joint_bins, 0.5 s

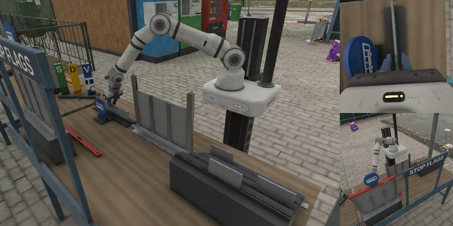R joints 51 60 81 -40 24 -105, 455 -584 825, 0 -43 -91, -100 1 -1, 28. Torso joints 553. Base. Camera 1111 521 1415, -64 -60 -48, -67 74 -3

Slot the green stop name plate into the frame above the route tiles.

128 134 126 122 125 134 65 128 128 128 128
